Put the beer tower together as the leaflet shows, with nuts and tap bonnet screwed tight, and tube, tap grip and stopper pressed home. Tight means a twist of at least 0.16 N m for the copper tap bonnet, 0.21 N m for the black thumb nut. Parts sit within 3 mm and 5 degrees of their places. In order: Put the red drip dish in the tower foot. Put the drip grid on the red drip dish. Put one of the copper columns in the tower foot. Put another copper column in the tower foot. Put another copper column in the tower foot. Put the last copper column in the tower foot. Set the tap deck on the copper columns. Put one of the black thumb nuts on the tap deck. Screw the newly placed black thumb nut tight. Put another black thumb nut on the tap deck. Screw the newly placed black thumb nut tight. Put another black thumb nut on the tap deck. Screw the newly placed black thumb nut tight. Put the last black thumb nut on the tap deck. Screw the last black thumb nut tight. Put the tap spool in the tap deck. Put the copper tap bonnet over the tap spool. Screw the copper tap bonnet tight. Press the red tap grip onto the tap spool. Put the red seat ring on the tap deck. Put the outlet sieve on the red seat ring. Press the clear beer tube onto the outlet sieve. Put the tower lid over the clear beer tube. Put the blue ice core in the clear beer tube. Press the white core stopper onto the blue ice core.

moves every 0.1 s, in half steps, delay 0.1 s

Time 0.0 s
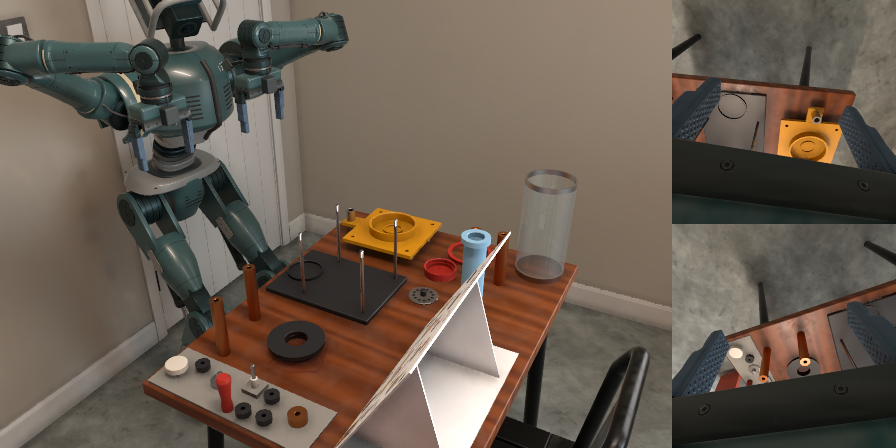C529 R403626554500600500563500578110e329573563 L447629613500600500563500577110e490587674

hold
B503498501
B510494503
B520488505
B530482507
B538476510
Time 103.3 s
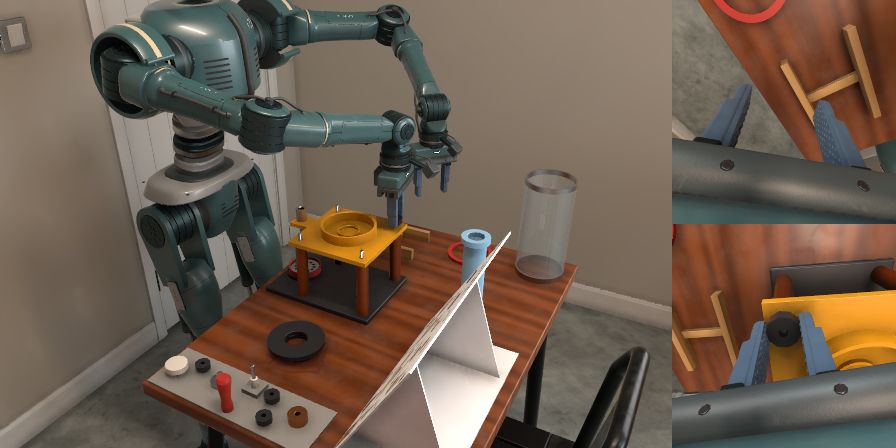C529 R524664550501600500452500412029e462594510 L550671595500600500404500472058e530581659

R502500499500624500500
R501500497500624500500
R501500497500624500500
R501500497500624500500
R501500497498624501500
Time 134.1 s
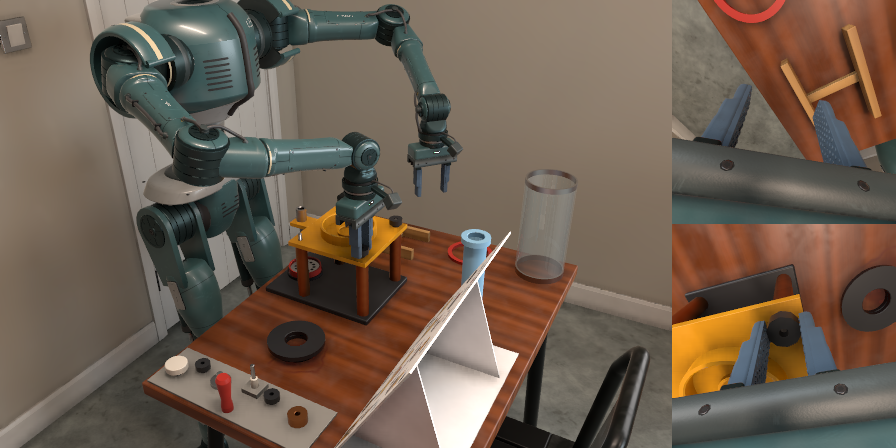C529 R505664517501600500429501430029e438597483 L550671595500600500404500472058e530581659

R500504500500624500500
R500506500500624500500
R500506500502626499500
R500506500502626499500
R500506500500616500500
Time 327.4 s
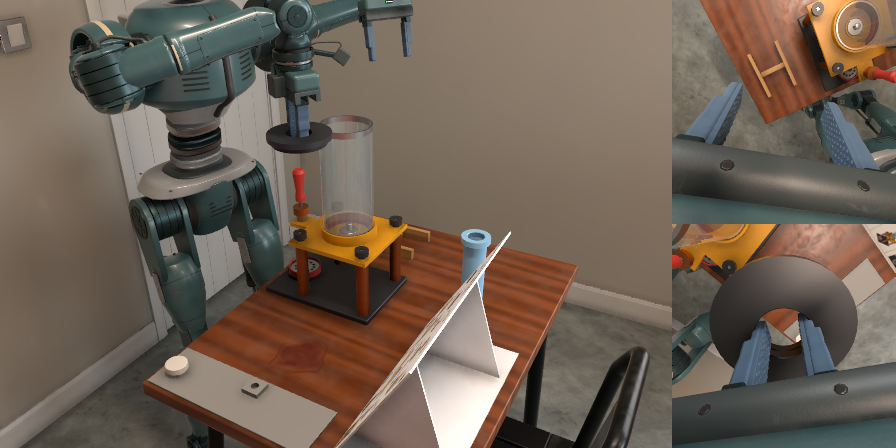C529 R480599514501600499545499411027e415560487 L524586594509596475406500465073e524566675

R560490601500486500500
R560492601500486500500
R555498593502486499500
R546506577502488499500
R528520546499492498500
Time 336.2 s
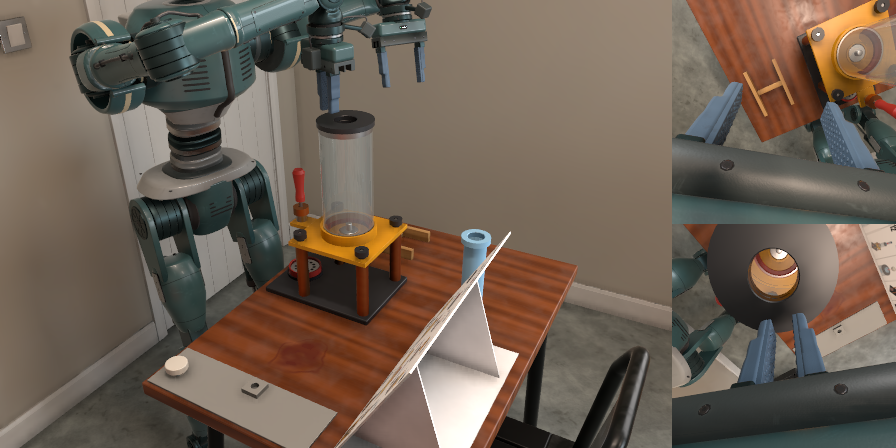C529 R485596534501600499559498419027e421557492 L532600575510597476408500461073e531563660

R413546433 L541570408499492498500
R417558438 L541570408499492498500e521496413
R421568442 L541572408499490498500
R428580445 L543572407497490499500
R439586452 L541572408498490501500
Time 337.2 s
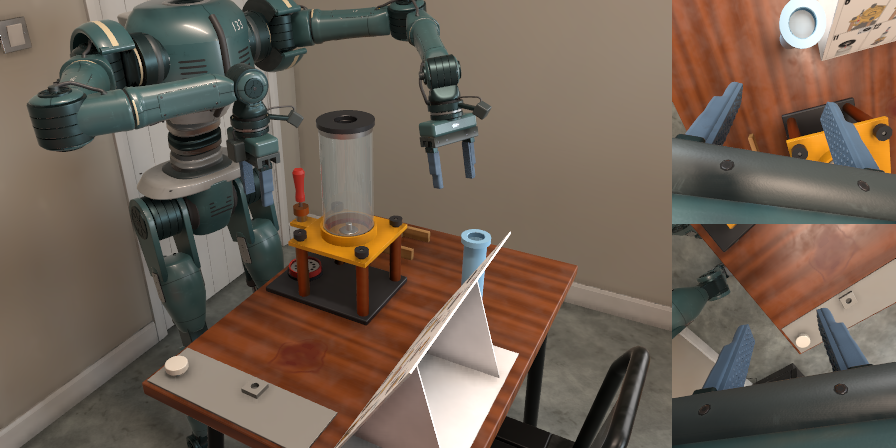C529 R455631511501600500559499420059e389578476 L554638527513597478415500447073e535573609

R500508500 L530554426497492499500
L522546447
L514536468499496498500
L508520486
hold
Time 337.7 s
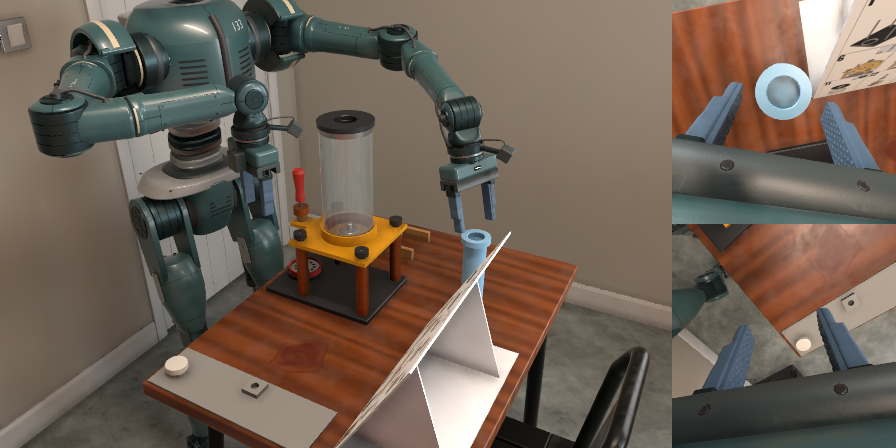C529 R455633511501600500559499420059e389578476 L560651513515597478418499442073e528582594

hold
hold
L500512500
L500526500
L500532500
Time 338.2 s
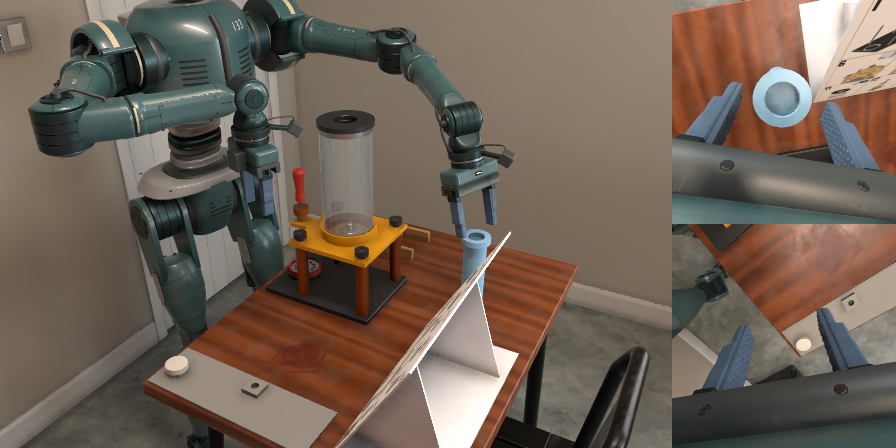C529 R455633511501600500559499420059e389578476 L560654512515596478418500442073e528583594

L502524499
L501514502
hold
L500500500
L500500500500500500472
hold
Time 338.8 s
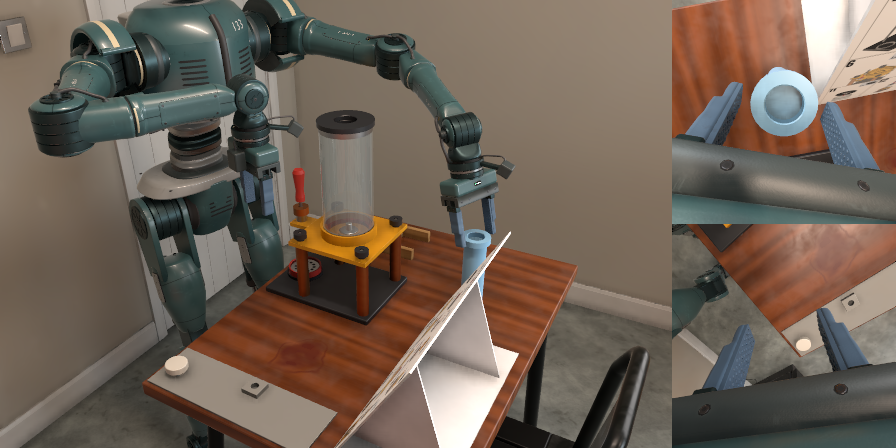C529 R455633511501600500559499420059e389578476 L560657513515596478418500442073e527585593

hold
hold
hold
hold
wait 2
L500474500500500500490
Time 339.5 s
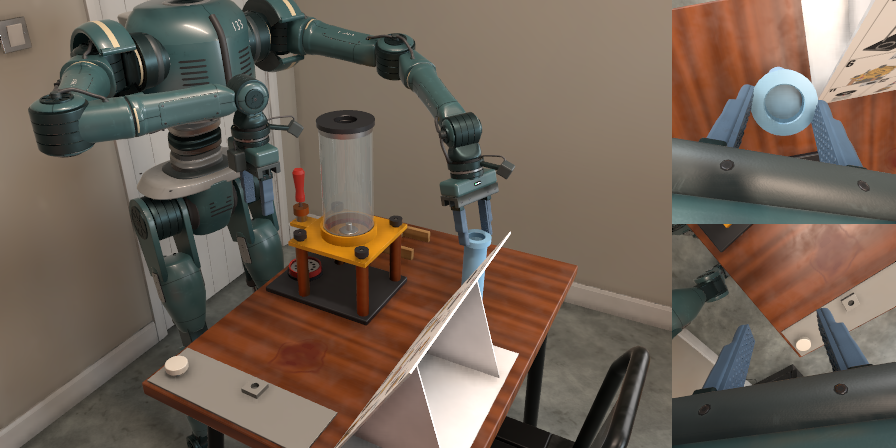C529 R455633511501600500559499420059e389578476 L560657513515596478418499442053e527585593

L499444498500502500500
L497408499500508500500
Re500498500 L491388505500516500500e513436522
L487374510500522500500
L481372516500526500500
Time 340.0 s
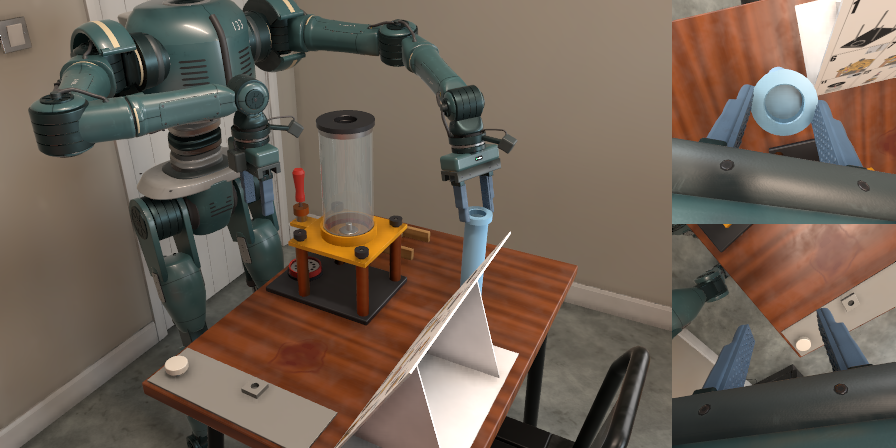C529 R455633511501600500559499420059e389578476 L559638513513597478414500449053e530572598

L473374521498528501500
L470376527498528501500
L466380532500528500500
L460380535499530498500
L456382535499530498500
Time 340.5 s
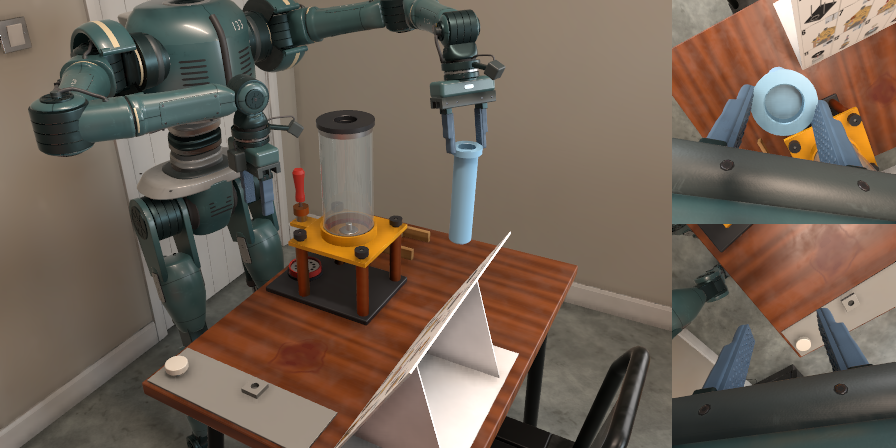C529 R455633511501600500559499420059e389578476 L552605520507597475404500472053e532558609

L457382537500528500500
L457382537500528500500
L457382537498528501500
L451386536498528501500e486452520
L447388536500530500500e481450516
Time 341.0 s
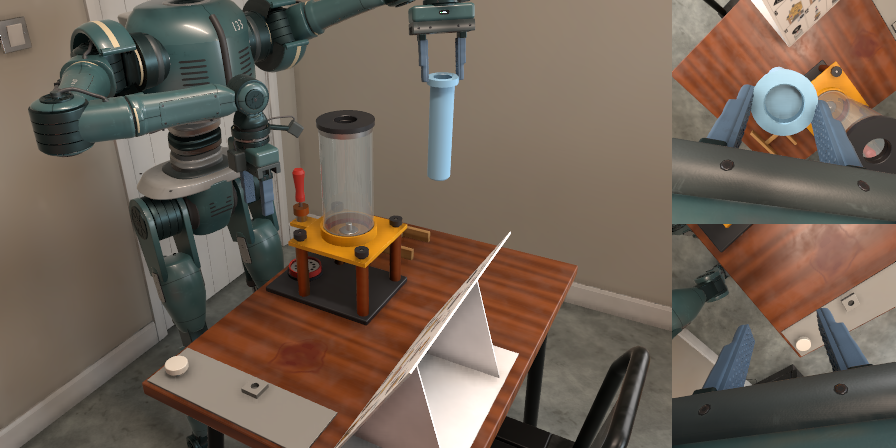C529 R455633511501600500559499420059e389578476 L541578529502597474400500495053e531549615

L436392533500530500500
L424400529500528500500
L412410524500528500500
L401416522500528500500
L395430518498528501500e469452502
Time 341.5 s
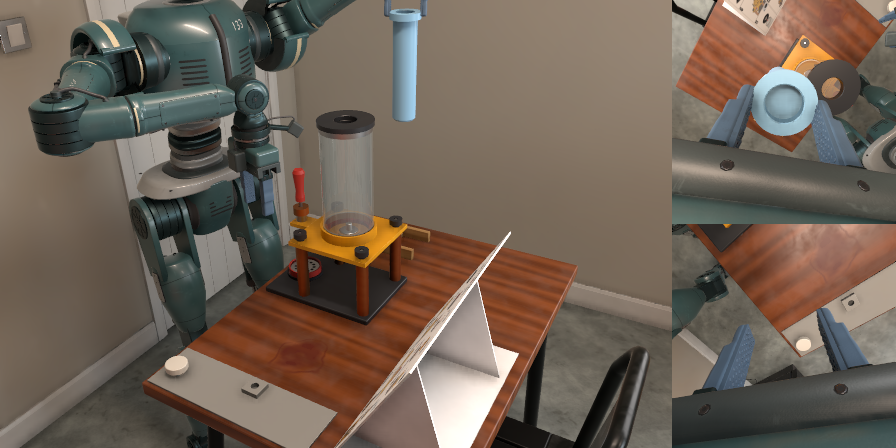C529 R455633511501600500559499420059e389578476 L521549538494597475403500524053e524535616

L392446518498528501500e467454508
L409494515500522500500
L433540509500512500500
L467558503500506500500
L490550503
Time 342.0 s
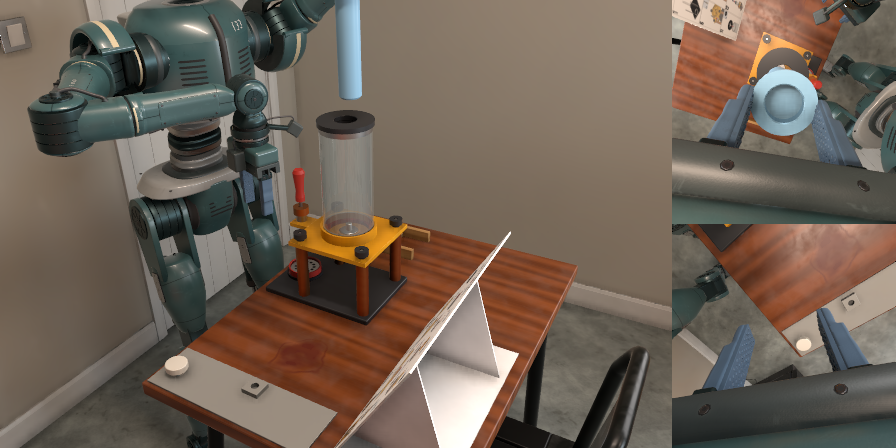C529 R455633511501600500559499420059e389578476 L497546542490597476409501542053e522531618

L498528501
L500510500
hold
hold
L503502501498500501500
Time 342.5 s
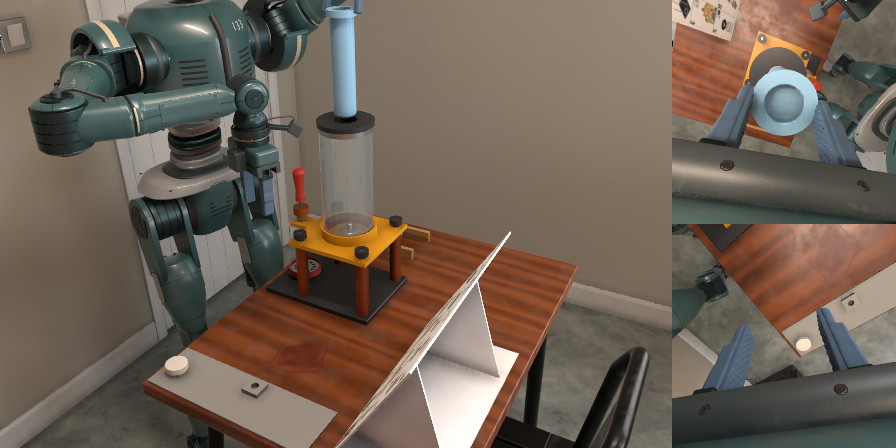C529 R455633511501600500559499420059e389578476 L497552542490597476409501542053e524533619

L504508502
L502514503
L501518502
L500522500
L498522501
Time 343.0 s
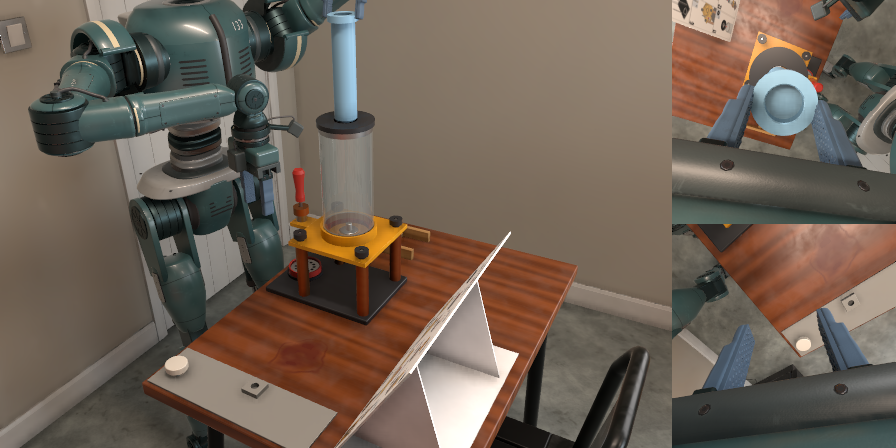C529 R455633511501600500559499420059e389578476 L498555543489596476409501542053e525535620

L498514501
hold
L500498500
hold
L500502500
L500520500
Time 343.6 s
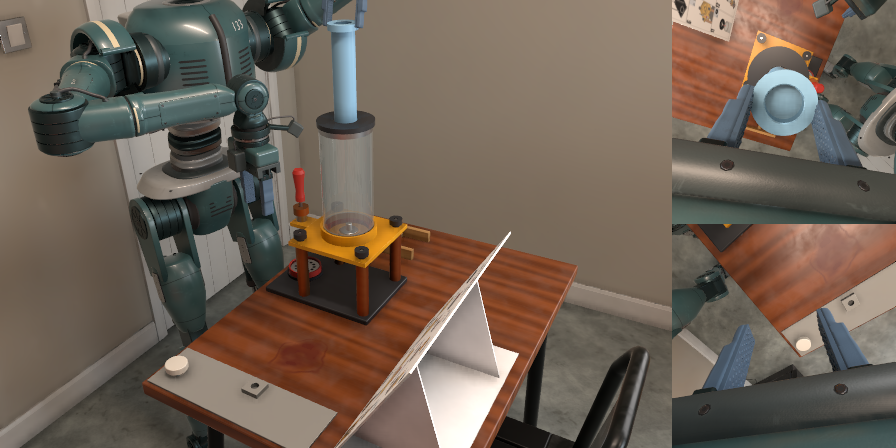C529 R455633511501600500559499420059e389578476 L497558543489596476409500542053e526536621

L500542500e510514513
L501568502e515524514
L501584502e520532514
L500596500e521538511
L500598500e520538509
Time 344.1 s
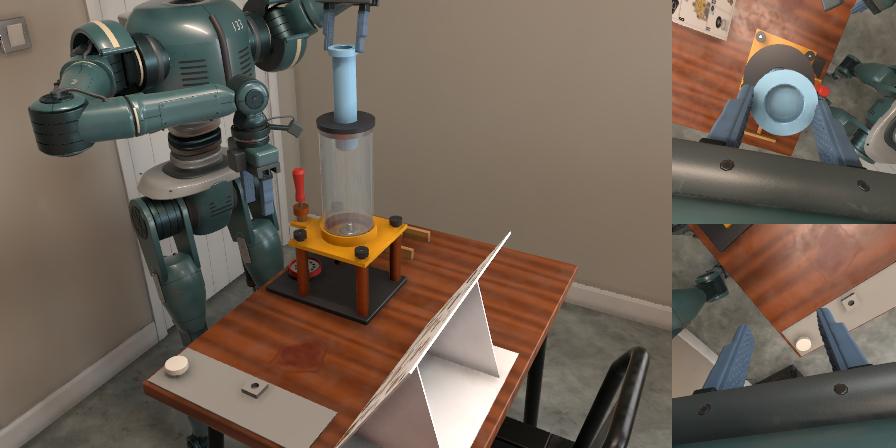C529 R455633511501600500559499420059e389578476 L498574543489596475409501542053e530543624

L498596501
L498586501
L499570503
L501552502
L500534500
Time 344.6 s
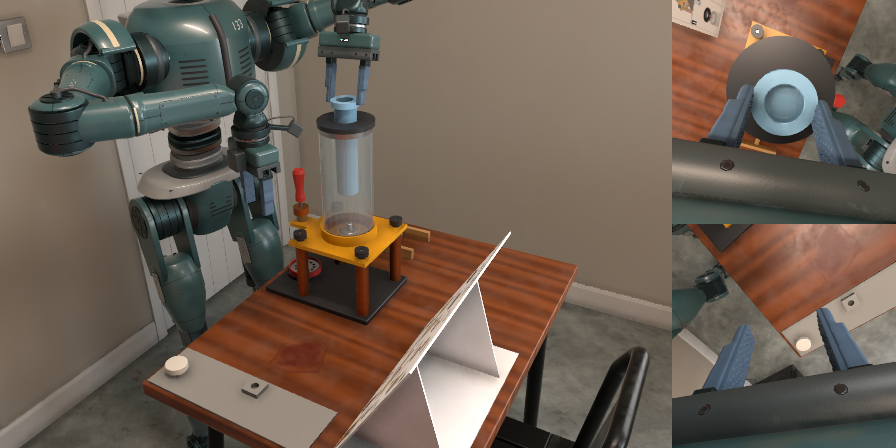C529 R455633511501600500559499420059e389578476 L497596542489596475409501542053e533551625

L500522500
hold
hold
L498498501
hold
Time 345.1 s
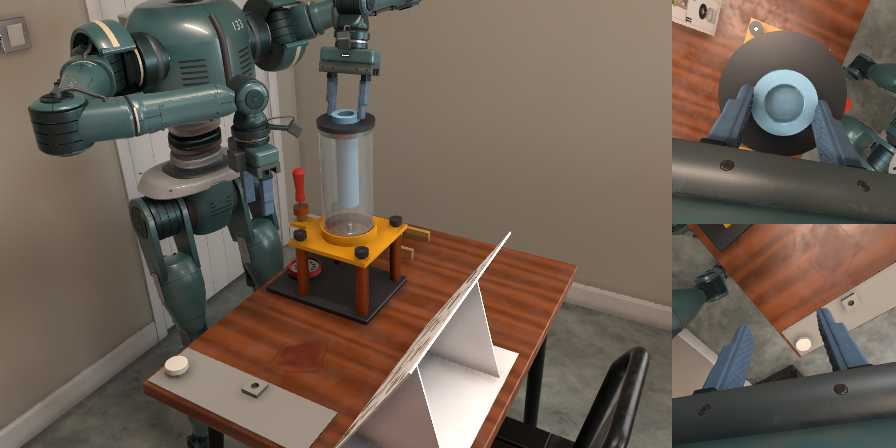C529 R455633511501600500559499420059e389578476 L497602542489596476409500542053e534553625

hold
hold
L500500500500500500520
hold
hold
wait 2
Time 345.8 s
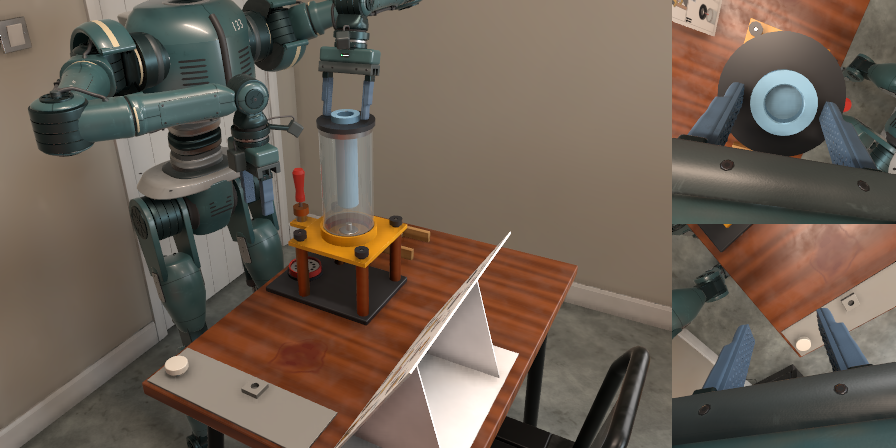C529 R455633511501600500559499420059e389578476 L497602542489596476409500542073e534553625

hold
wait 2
R487518489500502500500 L503480505
R473538479500504500500 L511464514
R457560467500512500500 L530472538
R449572461499522498500 L548494562e506516576
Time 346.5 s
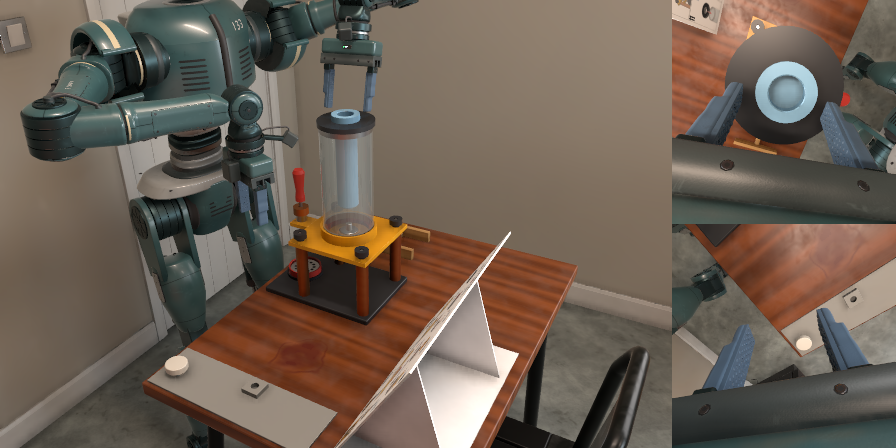C529 R450640507501600500556500417059e382581476 L500597546489596476409501542073e534553629

R441584456500528500500 L567510577e503526596
R437588453500528500500 L577518575e499532596
R436588452500528500500 L585530557
R435590450500530500500 L592546534
R438588451500530500500e447516513 L594556514
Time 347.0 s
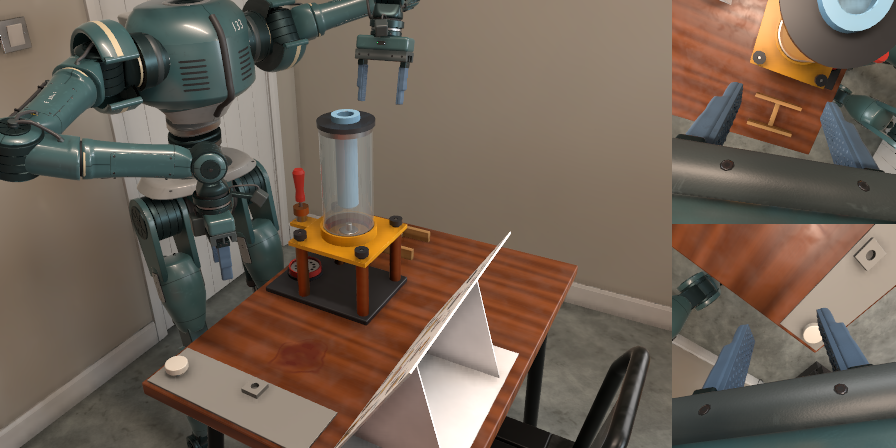C529 R435663495501600500533500406059e364589478 L521603562489596475409500542073e534562650

R436588452500530500500 L592560501
R436588452500530500500 L579558495
R436586452500528500500 L564554494
R443578455497526499500 L539546495
R450570462497524499500 L518538499
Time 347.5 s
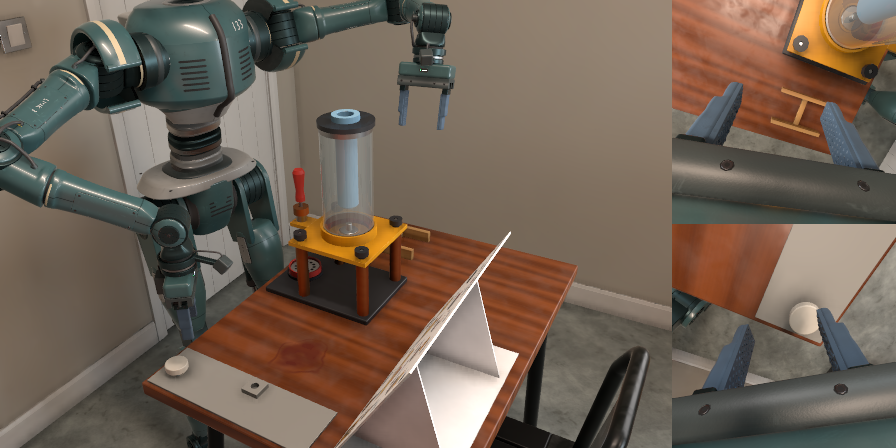C529 R419686482501600500507500400059e353594481 L540618562489596476409500542073e535567650

R467554476500516500500 L503520498
R480540486500510500500
R491522493500506500500
hold
hold
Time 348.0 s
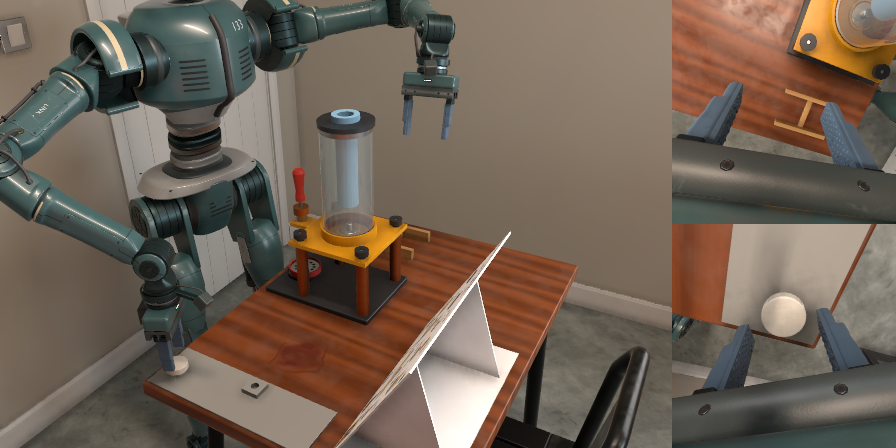C529 R414695478502600500497500400059e352597482 L540620561489596475409501542073e535568650

hold
L500500500
R500502500
R501514502
R503526501
R502528499
R500524500
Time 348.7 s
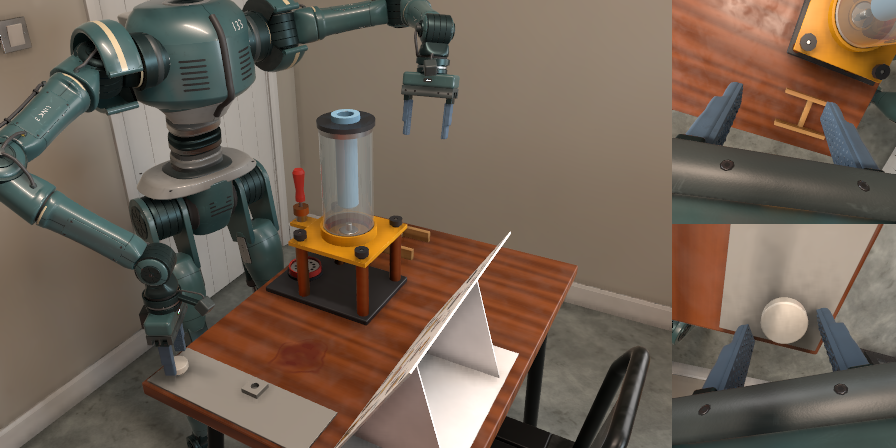C529 R414699478502600500497500400059e354599482 L540620561489596475409501542073e535568650

R498514501
R500506500
hold
R500500500500500500472
hold
hold
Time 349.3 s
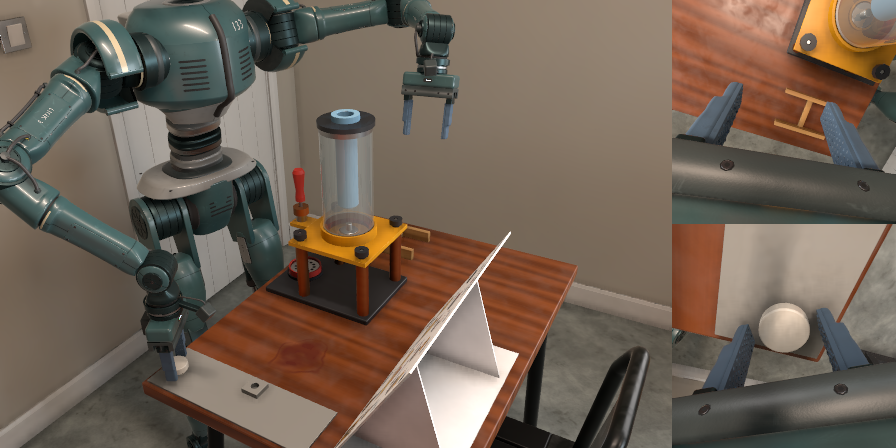C529 R414701478502600500497500400059e355600482 L540620561489596475409501542073e535568650

hold
hold
hold
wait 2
R504476502
R511450507
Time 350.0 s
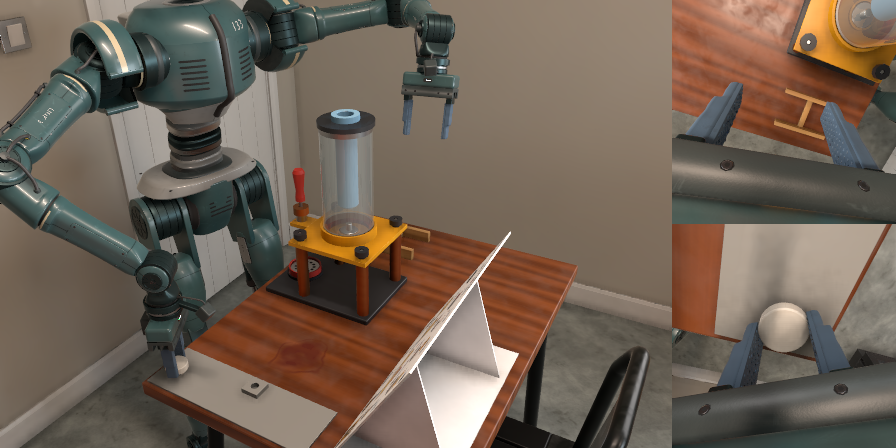C529 R414701478502600500497500400041e355600482 L540620561489596475409501542073e535568650

R526428520e498470492
R540416532500498500500
R550406538500494500500
R552402541500488500500
R553400543500486500500
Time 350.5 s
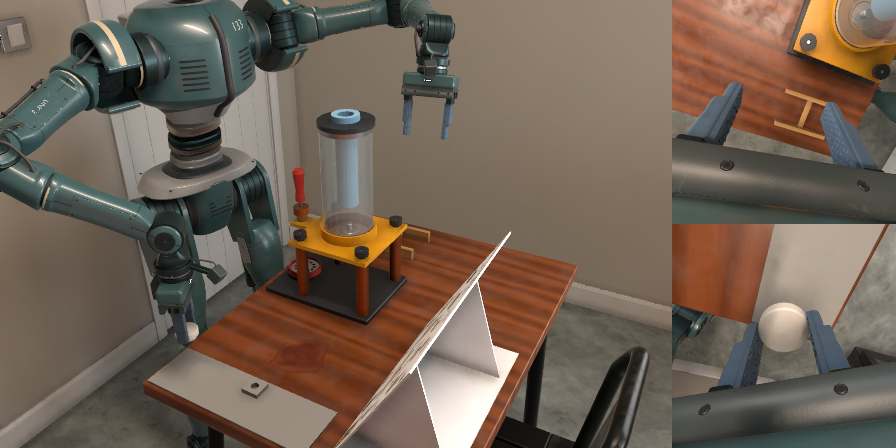C529 R423680485502600500500500400041e355592480 L540620561489596475409501542073e535568650

R552400541501486502500
R554400540501484502500
R555400542500484500500e549468485
R553400543500486500500
R553400543500486500500
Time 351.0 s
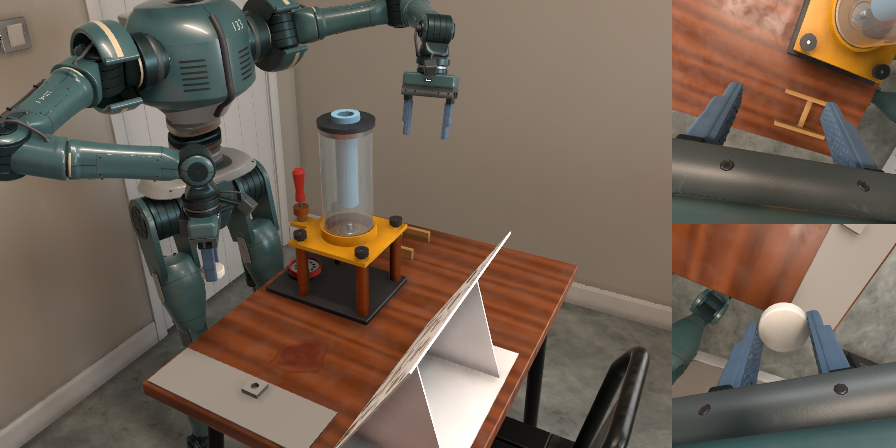C529 R436653496501600499514499401041e366584477 L540620561489596475409501542073e535568650

R555402542503486501500
R558404542503484501500
R560404546500484500500
R561408548500486500500
R565410550500486500500e586448512
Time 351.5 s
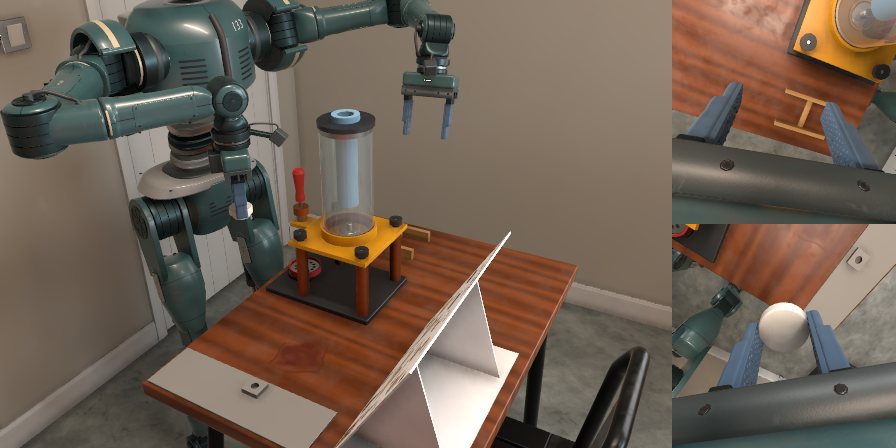C529 R451627508501600499528499404041e385575476 L540620561489596475409501542073e535568650

R567412551500486500500
R570414551500484500500
R571418553500484500500
R573422557500486500500
R576424557502486499500e581442550
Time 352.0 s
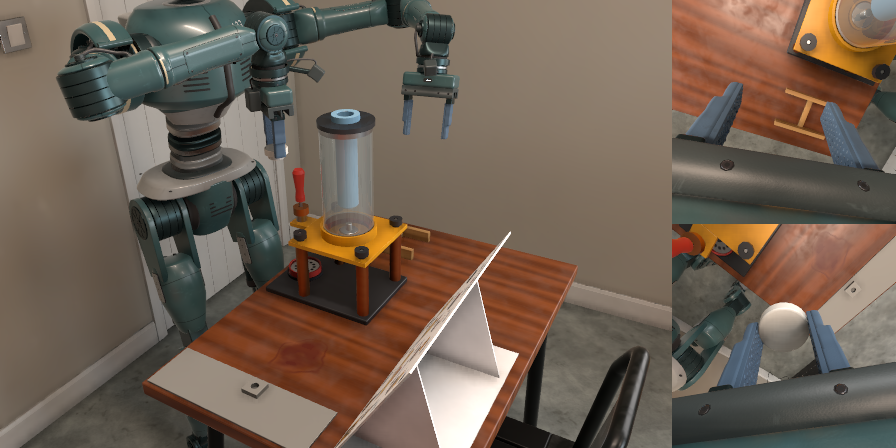C529 R469605522500600499541499409041e409562484 L540620561489596475409501542073e535569650

R576426557501486497500e571432558
R578428556499486498500
R580434560499484498500e573450575
R580446560500484500500e565450582
R566492549499486498500e551476563
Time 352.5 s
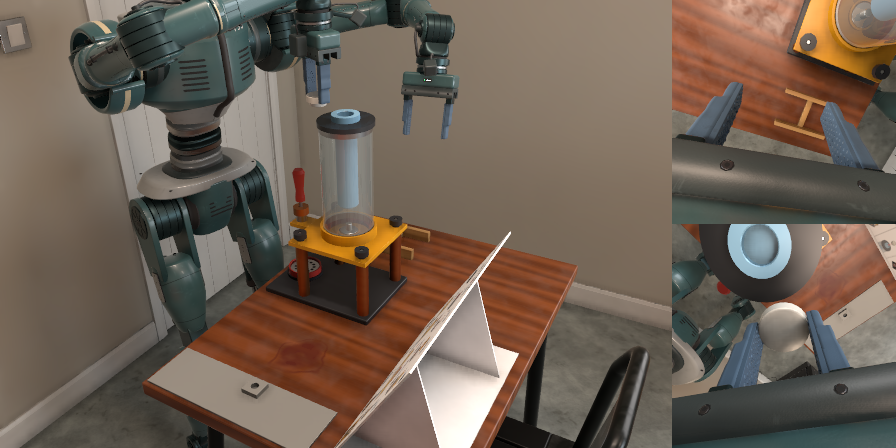C529 R489586537500600499553499415041e428547503 L540620561489596476409501542073e535568650

R547538535501490497500
R525556515502492499500
R509548504
R500526500499498498500
hold
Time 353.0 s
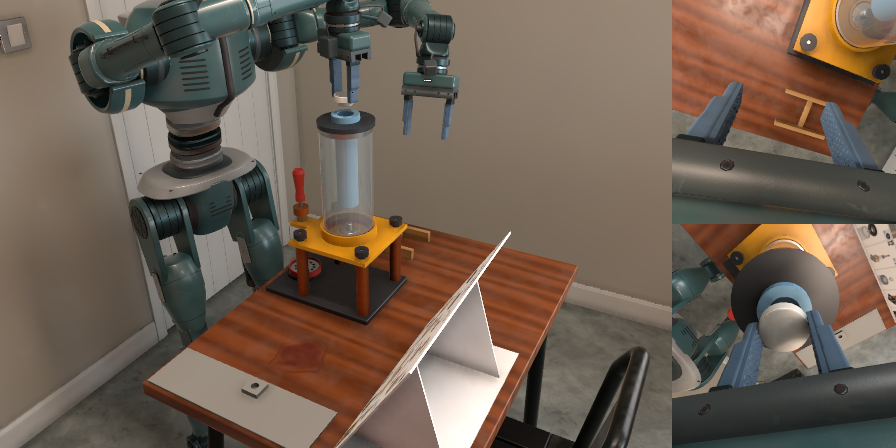C529 R498594543501600499559499419041e433550506 L540620561489596475409501542073e535568650

R499500498500500500500
hold
hold
R500504500
R501510497
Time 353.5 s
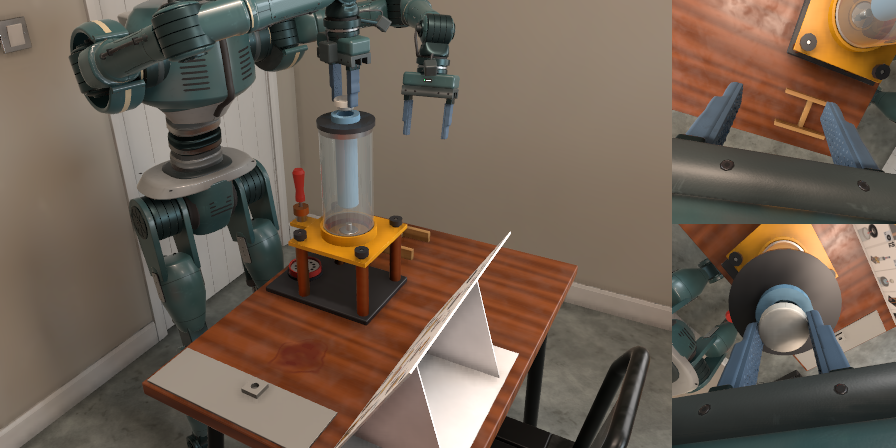C529 R498595543501600499559498419041e433551506 L540620561489596475409501542073e535568650

R501514497
R501516497501500502500
R500518500
R500518500
R500510500
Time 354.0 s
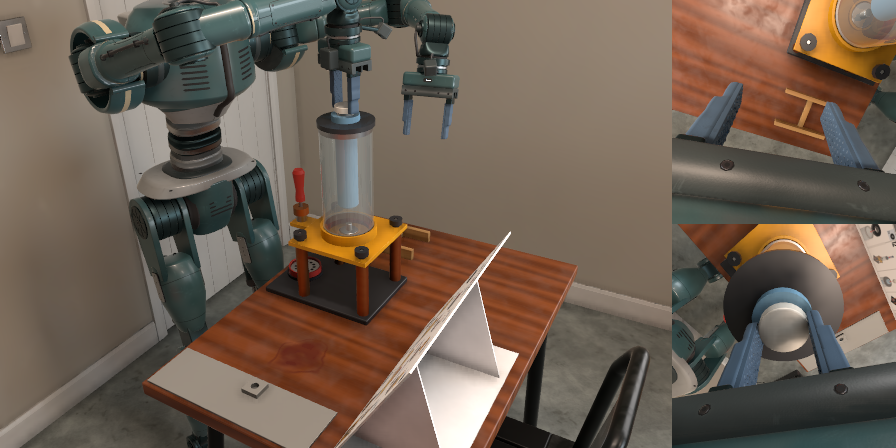C529 R498599543500600499559499419041e434553505 L540620561489596475409501542073e535568650

hold
hold
R500512500500500500500
R500520500
R500526500
R502532499
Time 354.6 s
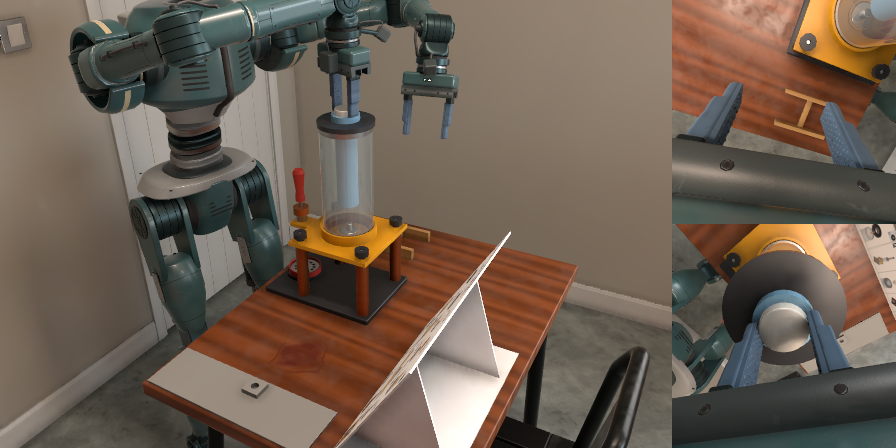C529 R498599543501600499559499419041e434553505 L540620562489596475409501542073e535568650

R502534499
R502532499
R502520499
R502510499
R500506500
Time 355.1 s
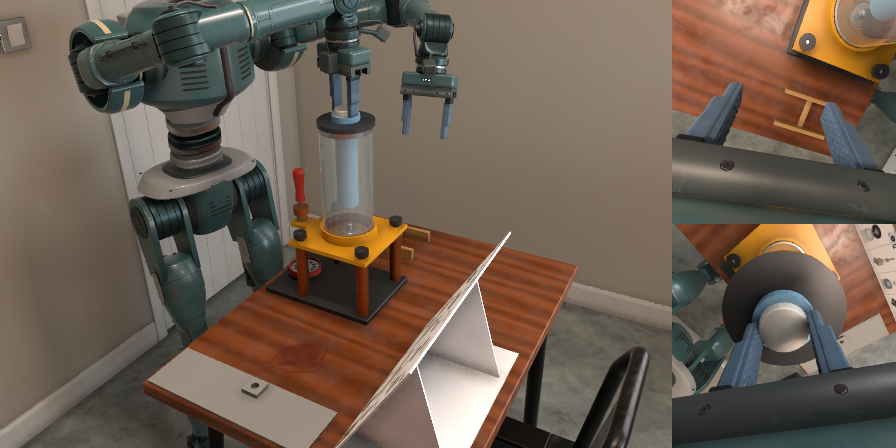C529 R498599543501600499559499419041e433553505 L540620562489596475409501542073e535568650

hold
hold
hold
R502500499
R502494499
R500492500
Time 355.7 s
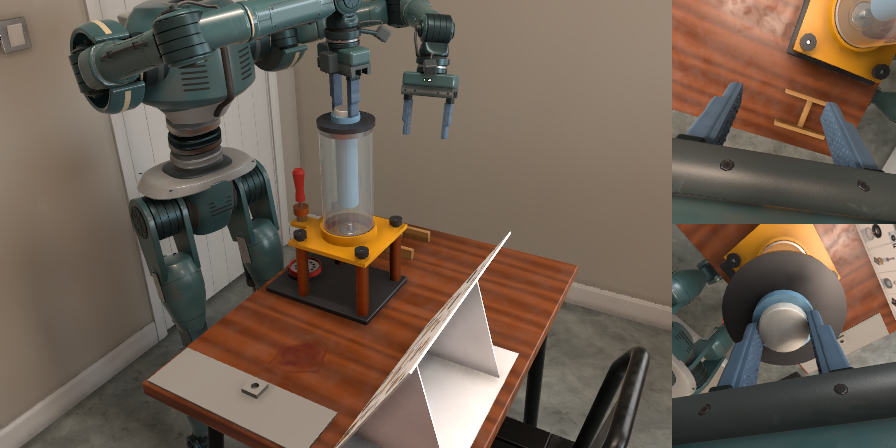C529 R498599543501600499559499419041e434553505 L540620561489596475409501542073e535568650

hold
hold
hold
hold
R502502499
R500504500
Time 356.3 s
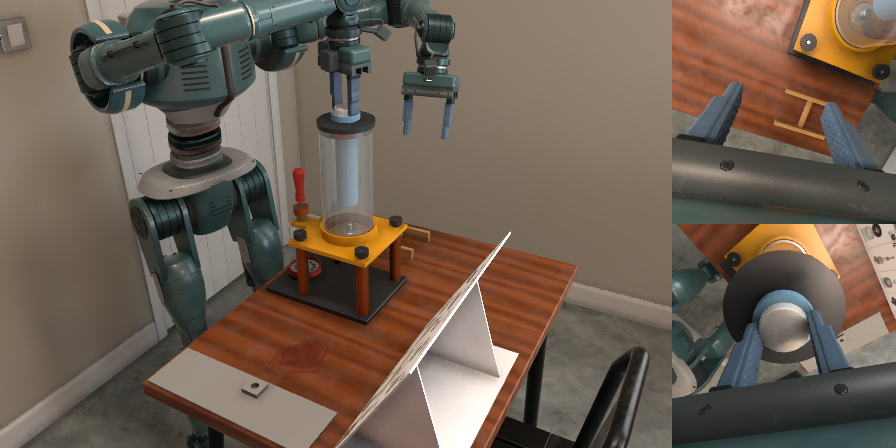C529 R498599543501600499559499419041e434553505 L540620561489596475409501542073e535568650

R500504500
hold
hold
R500500500500500500518
hold
hold
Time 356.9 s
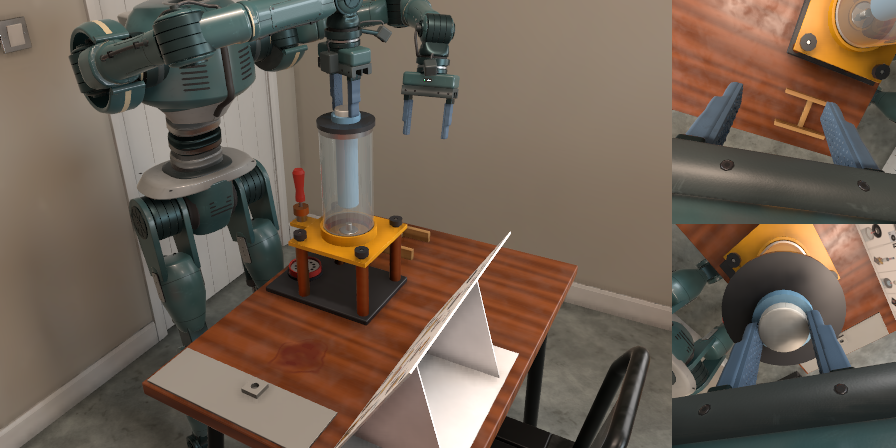C529 R498599543501600499559499419051e434553505 L540620561489596475409501542073e535568650

hold
hold
hold
R491484496
R477470488
R449468477
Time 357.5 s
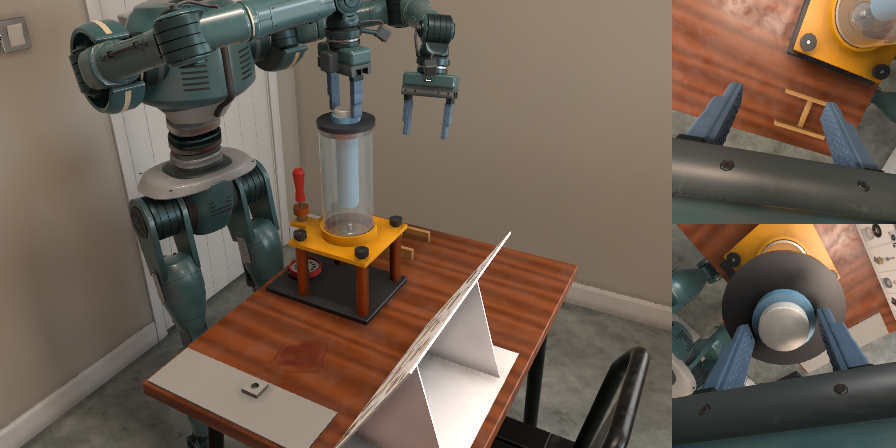C529 R497598543501600499559499419059e433553505 L540620561489596475409501542073e535568650

R423478464
R406480456
R401478454
R407478457
R420482464
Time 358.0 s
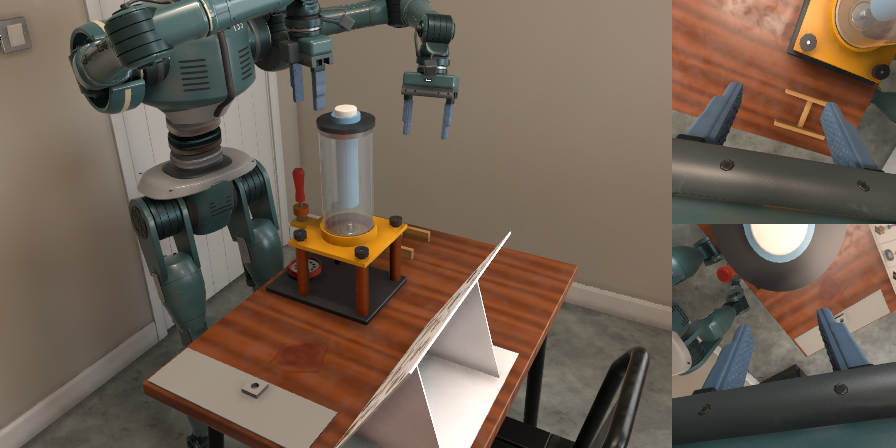C529 R475591532501600499559498419059e412549489 L540620561489596475409501542073e535568650

R442488474
R459490482
R479494492
hold
hold
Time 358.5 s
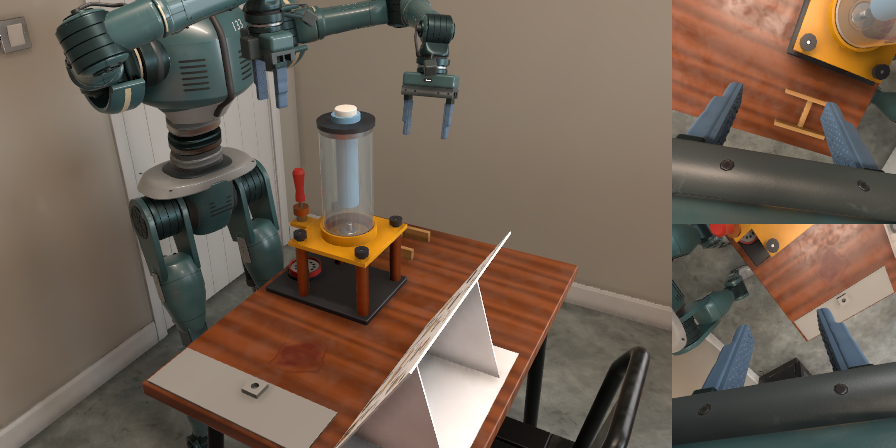C529 R464588527501600499559499419059e403550485 L540620561489596475409501542073e535568650

hold
hold
hold
hold
hold
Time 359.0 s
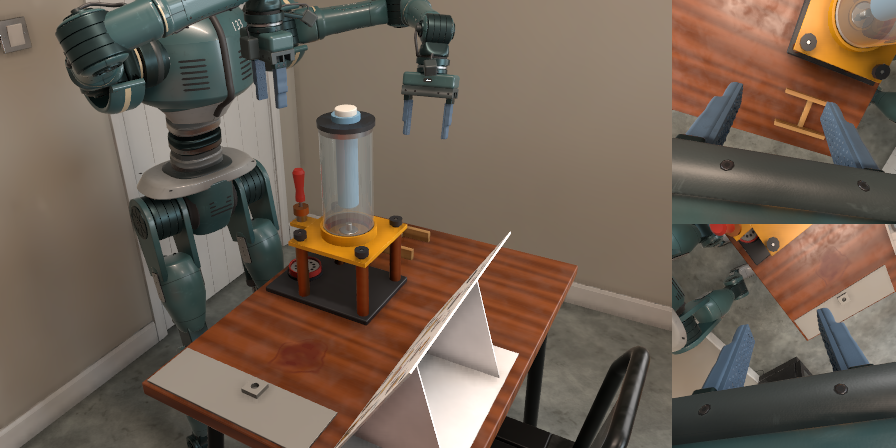C529 R464588527501600499559499419059e404550485 L540620561489596475409501542073e535568650

hold
hold
hold
hold
hold
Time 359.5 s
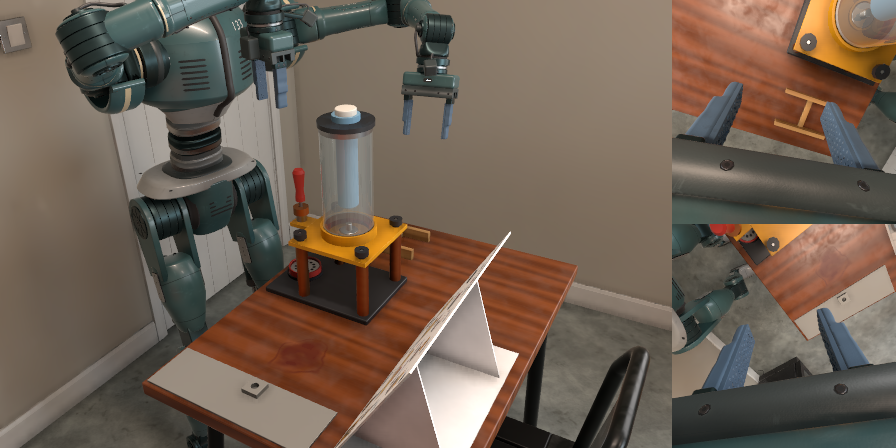C529 R464588527501600499559499419059e404550485 L540620561489596475409501542073e535568650

done
